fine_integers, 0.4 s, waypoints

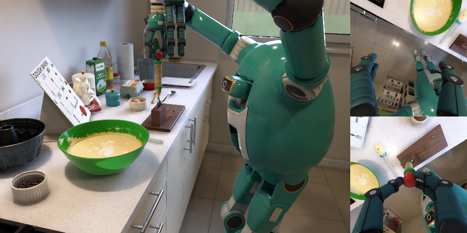R 416 -149 308, 1 0 -100, -81 -59 -1, 20, tips 0 -18 145, 12 19 146, -12 19 146. L 424 279 400, 0 1 -100, 0 -100 -1, 126, tips 0 75 145, 12 -74 147, -12 -74 147. Base. Camera 522 978 497, -15 -92 -37, -99 15 2
41555,-14862,30781,-28004,14201,-201,2043,0,-1839,14514,1152,1909,14604,-1152,1920,14602,42352,27903,39995,-31364,14,-36,12610,0,7514,14545,1151,-7406,14654,-1152,-7406,14654,0,0,0

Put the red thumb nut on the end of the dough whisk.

41588,-14780,29837,-22271,22040,-183,545,0,-699,14118,1151,1023,14332,-1151,1138,14336,42297,27907,39938,-31361,15,-27,12610,0,7514,14545,1152,-7406,14654,-1152,-7406,14654,11,13,0
